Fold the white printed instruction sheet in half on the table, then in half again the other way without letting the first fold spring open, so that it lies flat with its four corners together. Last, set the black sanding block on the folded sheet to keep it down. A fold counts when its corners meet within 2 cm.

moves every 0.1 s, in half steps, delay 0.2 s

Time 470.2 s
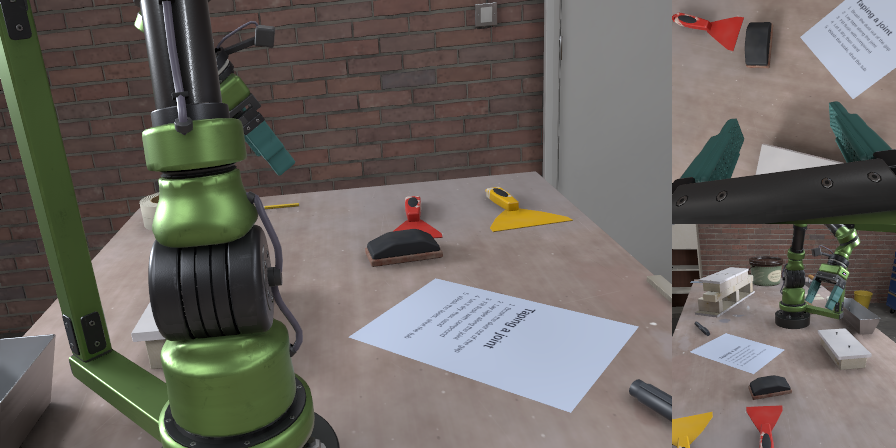C520 R473555469546586523536506407094e467479385

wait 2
Re508500503
hold
Re515500504
hold
Re517502506
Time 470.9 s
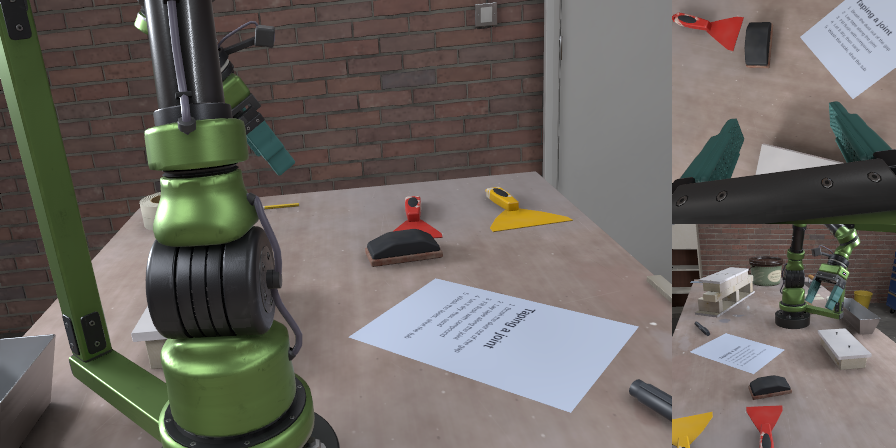C520 R473555469546586523536506407094e468479385

hold
Re519502506
Re523502507
Re523504509
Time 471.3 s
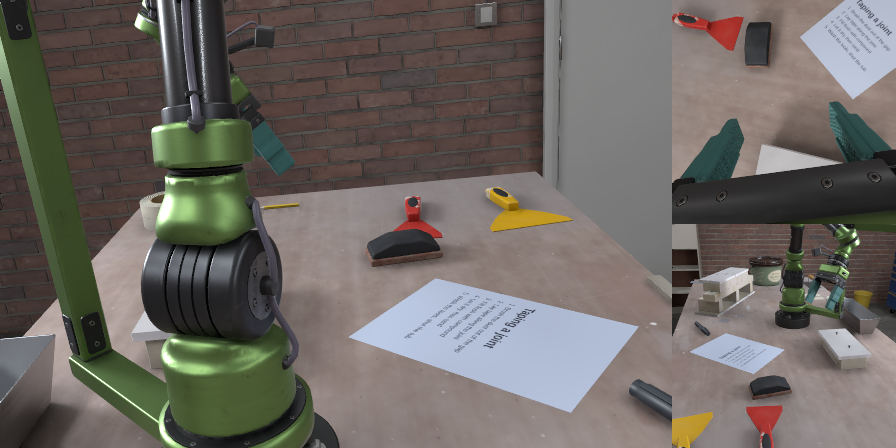C520 R473555469546586523536506407094e471480386

R500500500500500500494e523504509
R513506494500498500500e515500494
R532518482500494498500e498494472
R553530471499488496500
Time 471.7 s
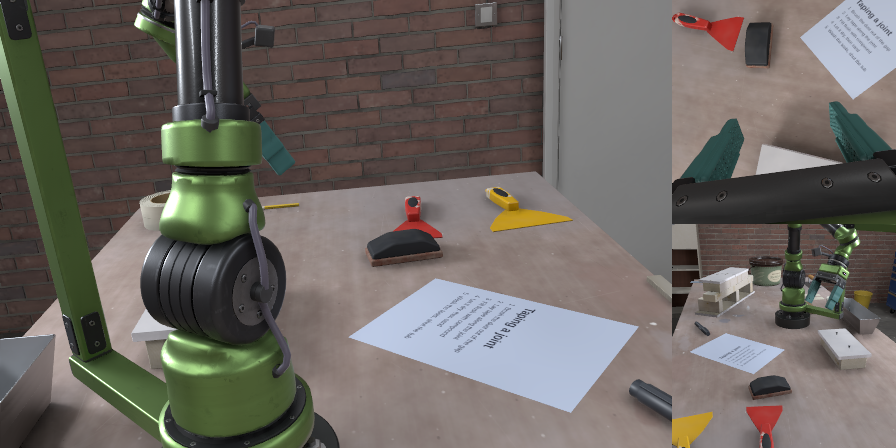C520 R473555469546586523536506407094e476480388

R570538462499484496500
R579542457499484496500
R581544455501484496500
R579544455501482496500
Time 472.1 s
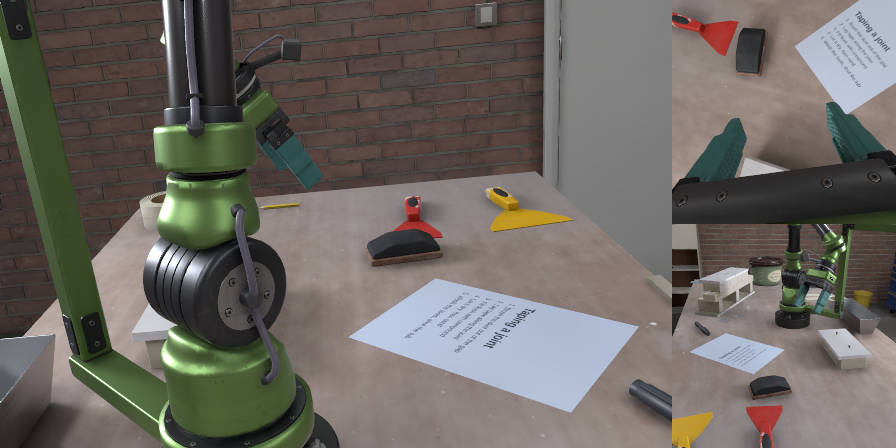C520 R484560463546585526543505410088e473478379

R579544457499482496500
R579544457499482496500
R581542457499484496500
R581542457501484496500
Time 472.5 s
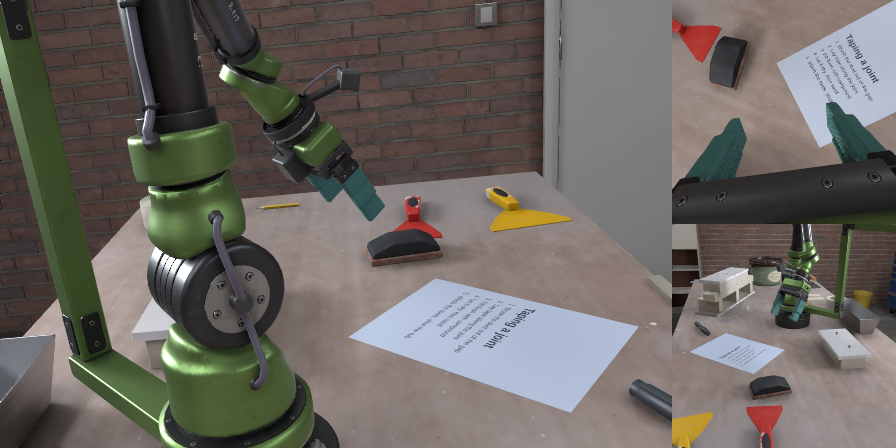C520 R501570454544584532554504416088e465478372

R579544457501482496500
R564536463499486496500
R543524474500490498500
R530516484500494498500
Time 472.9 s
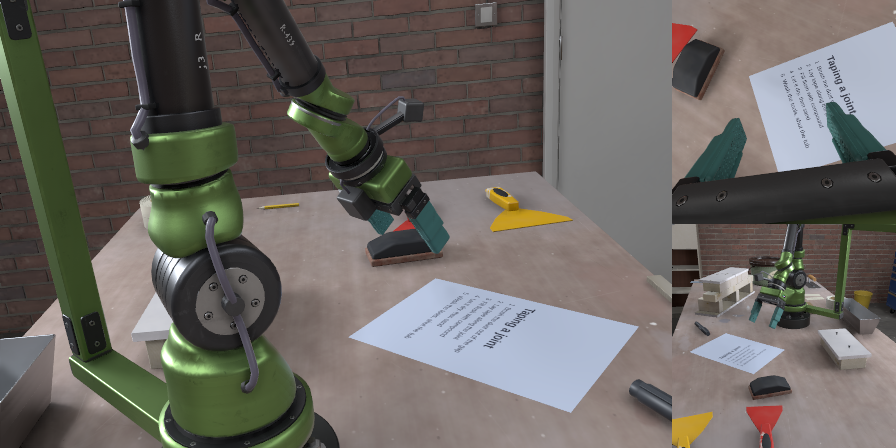C520 R519580444542582538565502424088e469477373

R528514486500494498500
R528512486500494498500
R526514484500494498500
R530516484502494498500e540504495
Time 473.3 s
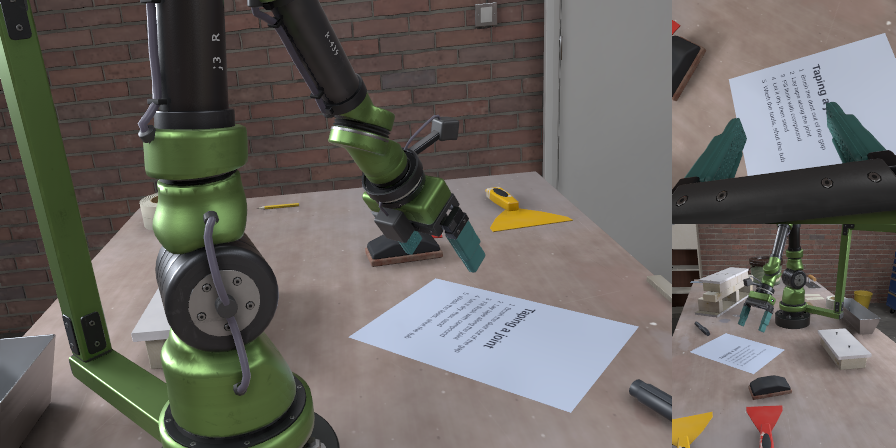C520 R527584440541582541569501428088e475478374

R534520481502494498500e554508485
R536518481502492498500e560510478
R530516484502492498500e551510477
R524512487502494498500
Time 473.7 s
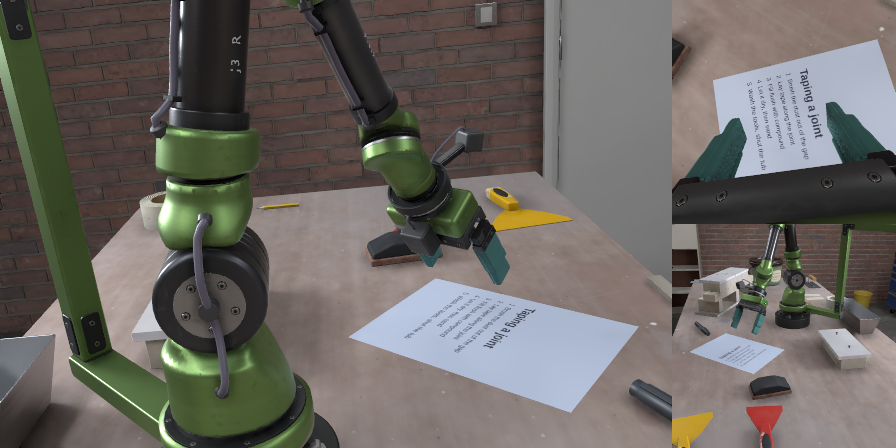C520 R533588436539582542572501431088e483479373

R513506494
hold
R500500500
hold
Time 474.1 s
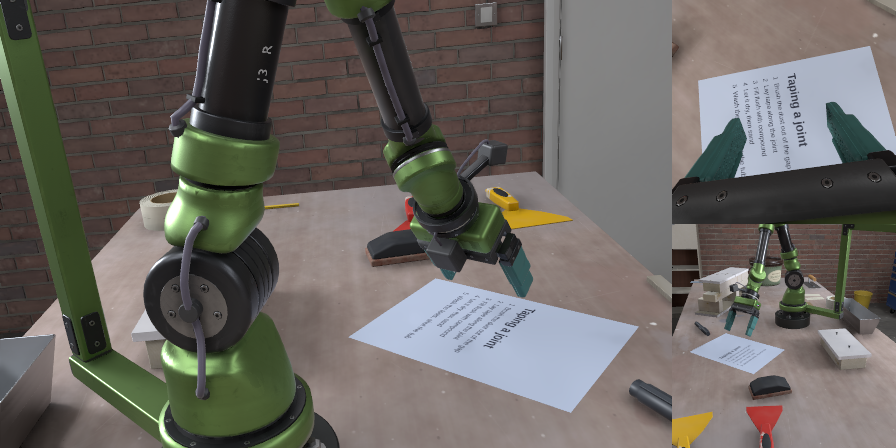C520 R538590433538581545575501434088e492481369

R500504500500500498500
R502520500501500496500
R502540502505500495500
R503558504507498495500
R503564504507498495500
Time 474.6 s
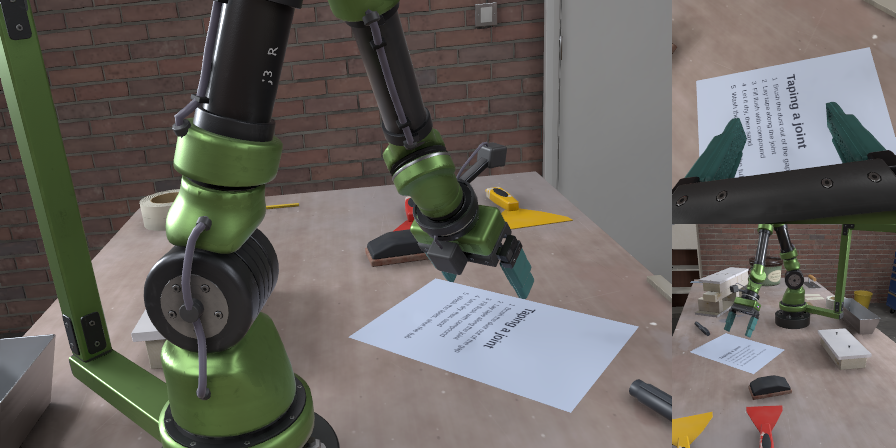C520 R538592433540580545575500434088e495482369

R500552502e587558490
R500536500e561546488
R500520500e537532487
R500510500e521518491
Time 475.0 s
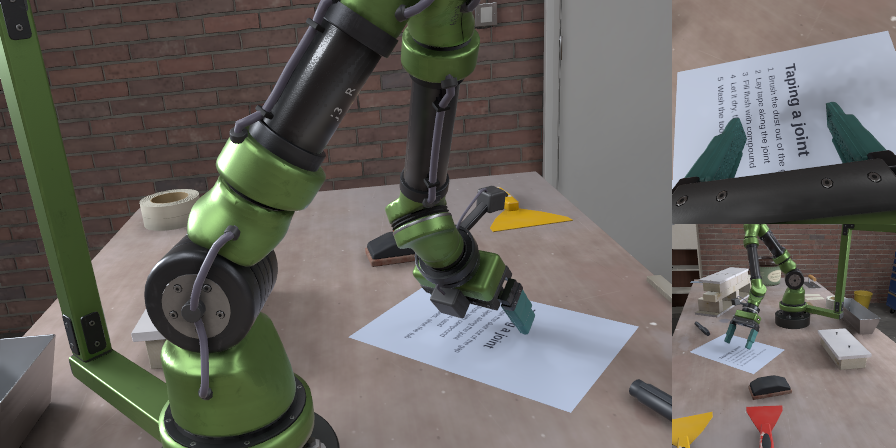C520 R539604434541577549576500435088e516493366

hold
hold
R500504500
R500504500500500500490
